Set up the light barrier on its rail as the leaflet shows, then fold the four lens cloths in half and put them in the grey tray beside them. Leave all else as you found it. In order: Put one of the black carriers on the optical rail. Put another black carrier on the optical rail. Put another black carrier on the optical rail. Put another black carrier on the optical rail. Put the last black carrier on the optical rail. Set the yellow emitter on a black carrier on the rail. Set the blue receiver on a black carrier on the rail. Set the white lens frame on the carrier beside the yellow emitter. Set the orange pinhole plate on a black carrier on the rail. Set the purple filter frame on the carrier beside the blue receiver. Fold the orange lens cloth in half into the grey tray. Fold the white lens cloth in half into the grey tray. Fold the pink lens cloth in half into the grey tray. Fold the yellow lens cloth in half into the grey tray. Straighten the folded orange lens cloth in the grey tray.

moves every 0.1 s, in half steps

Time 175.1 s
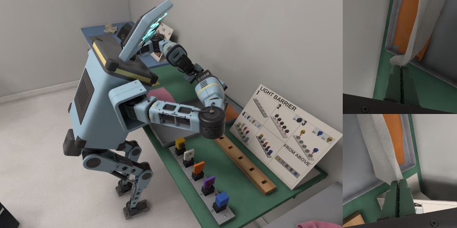C539 R569672494556578530569437537002e536632401 L544674539556578529431563463002e475627590

R496536499498500502500 L498536498
R494536499498500502500 L496536499498500502500
R491536497498500502500 L493536497
R491536495 L491536495498500502500
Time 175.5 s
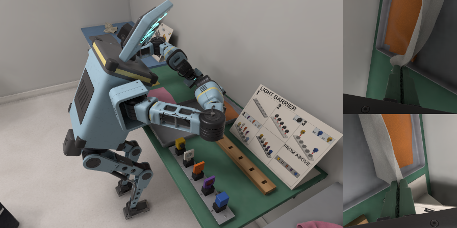C539 R567680494554579529570439537002e536636401 L544681539554579529430561463002e476632590

R491534493498500502500 L489534494
R487530492 L487532492498500502500
R482526491498500502500 L482528491498500502500
R478524489499500504500 L480524489499500504500
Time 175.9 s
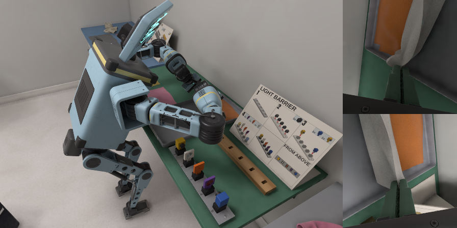C539 R564687492553580528571440538002e536639400 L541688537552580528429559462002e476636590

R476522486e495502491 L476522488
R473522484498500502500e494500489 L471520484498500502500
R472520486499500504500 L471520484498500502500
R472522486 L474522486499500504500
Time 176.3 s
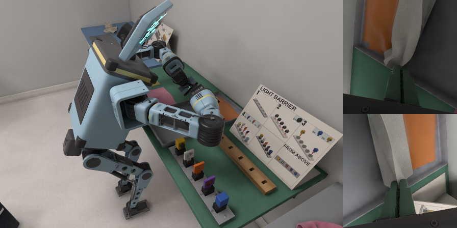C539 R559692489550582527572443539002e535639398 L535693534551582527428557461002e476638590

R474522486498500502500 L476524486499500504500
R476522486498500502500 L476524486499500504500
R476524486498500502500 L476524488498500502500
R476524488498500502500 L476524488498500502500
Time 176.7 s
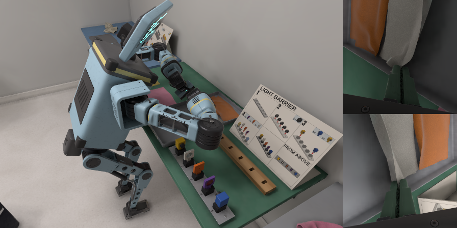C539 R553697486549583526574445539002e534642395 L529698531549583526426555461002e476641589

R476524488499500504500 L476524486498500502500
R476522486499500504500 L476522486498500502500
R478518487498500502500 L478518489498500502500
R480516491 L482516491498500502500
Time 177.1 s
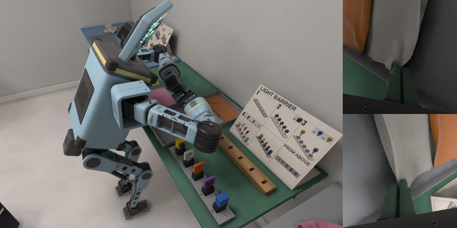C539 R548701483547585525575447540002e533644394 L524703528547585525425553460002e477644588

R487512494498500502500 L487512494
R493506495 L491506495500500502500
hold
hold
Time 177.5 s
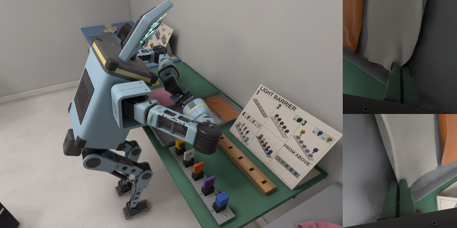C539 R546703482546585525575448540002e532645393 L522705527546585525425552460002e477645588

hold
hold
R500500500500500500520 L500500500500500500520
hold
hold
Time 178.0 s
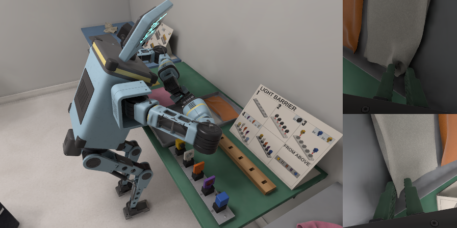C539 R546703482546585525575448540022e532645393 L522704527546585525425552460022e477645588

hold
R498500498 L498500498498500500500
R493500495499500504500 L493500497497500505500
R484496490495500509500 L485496492495500509500
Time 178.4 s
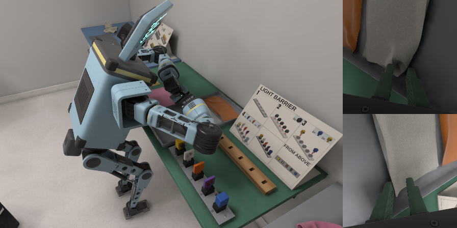C539 R545703482545586524576449540022e532644393 L521704527545586524424551460022e477645588

R477490485492500513500 L478492487492500513500
R473482484491500518503 L472482486489500518503
R476470486489500522500e501472504 L474470488489500520500
R478458489487500522506e505468507 L478460489489500522506
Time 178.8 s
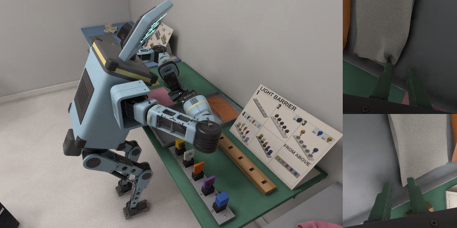C539 R540699478534592518582462544025e532641392 L516700524534593517418538456025e476644589

R481450495489500520500e507468507 L483452493489500522500
R483446496489500520506 L485446496489500520507e497474509
R488444502489502520500 L488444500489500518500
R491452507491502520506 L491452505491500518505
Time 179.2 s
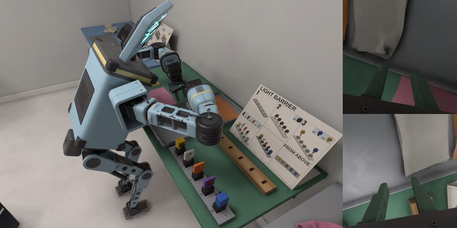C539 R536687478519598510586478546037e533633395 L512689523519598509414521454038e476639591

R491462507493500517500 L491464509493500517500
R493468507494500511500 L495470507494502513500
R497478507495500507500 L497480505495502507500
R499490504497500505500 L499488504
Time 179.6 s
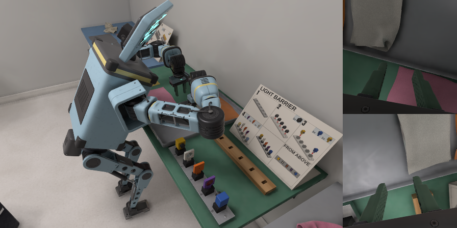C539 R535681479510599505588489547043e535630399 L511682525510599504412511454043e474637593

L500496502500500502500
L502500500500498502503
hold
L500500500
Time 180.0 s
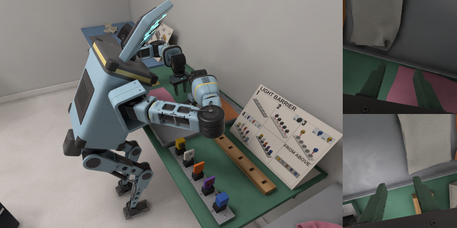C539 R535680479509599505588490547043e535630400 L511682525509600504412510453046e474637593

hold
hold
R497498505 L497498507
R492496513 L492496515
R486494528 L486494526500502500500
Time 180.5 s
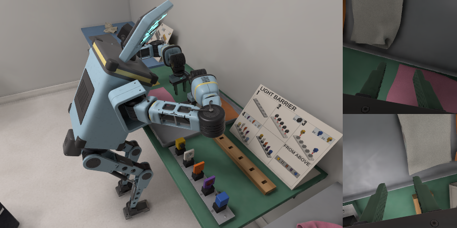C539 R534680481509599505588490547043e536630401 L510681526509600504412510453046e474637594

R480490540498502502500 L480492540
R473488551 L474488553498500502500
R469486559498500502500 L469486559499500504500
R467484564498500502500 L467486562499502504500
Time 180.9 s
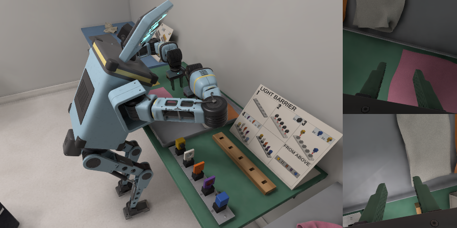C539 R528677491507600503588492546043e541627414 L505679537507600504412508454046e466637604

R467484562500502502500e511478573 L467486562e447478551
R467486562501502504500e507480572 L467486562498502502500e441466550
R467486564e504480576 L467484562
R465486564498500502500e502484577 L467486562499500504500
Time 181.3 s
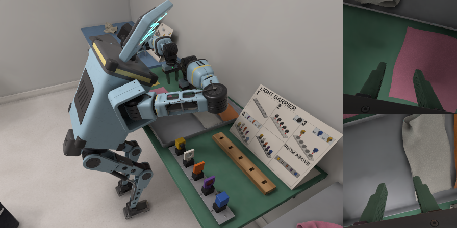C539 R521674505505600503589494545043e543623430 L498676551506600502411506455046e454632615

R467484564498502502500 L467484564
R467484562 L467484564499502504500
R467484562500500502500 L467486562
R465486562499500504500 L467486562
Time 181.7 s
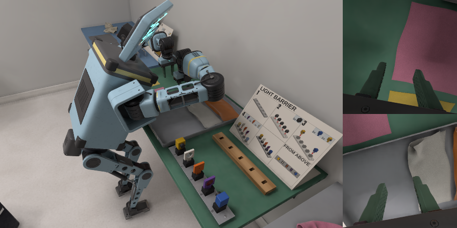C539 R514671519503600502589496545043e542620447 L491672565504600501410504456046e441633623

R467486562 L467486562500500502500
R467486564500502502500 L467486562499500504500
R467486562500502502500e476484566 L469486561499502504500
R472488553 L472488555
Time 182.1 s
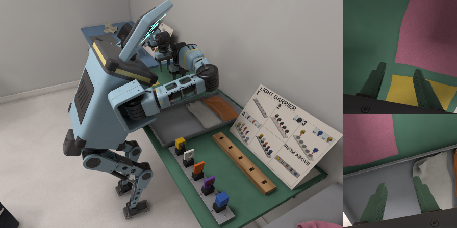C539 R506668533501600500590499544043e538618462 L484669579502600500410502457046e427633629

R476488542500500502500 L476488544500500502500
R484492529 L484492529
R491496518 L493496517500500502500e484492502
R497498509 L497498509
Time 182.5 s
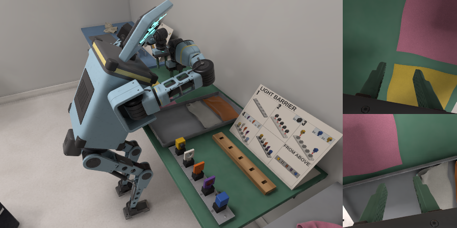C539 R502666540500600500590500544043e535617469 L480667586500600500410500457046e420633630

L498500502
hold
hold
B499500500
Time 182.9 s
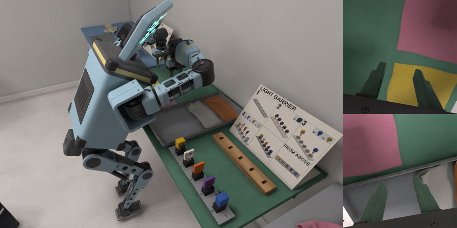C539 R502666540500600500590500544043e534617469 L480667586500600500410500457046e419632630

B491500500
B476499500
B461499500
B451500500
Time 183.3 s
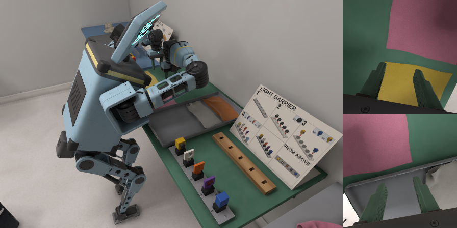C539 R492666534500600500590500544043e526617465 L470667580500600500410500457046e411632626

B449500500
B454500499
R502502502 B466500499
B482500500
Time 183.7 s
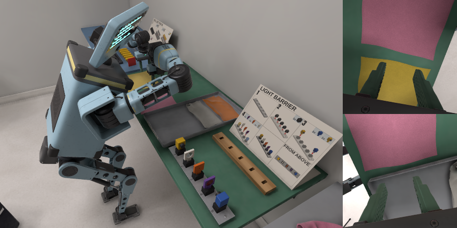C539 R475665525500600501590499543043e509617456 L453667572501600500410501457046e394632617

hold
hold
hold
hold
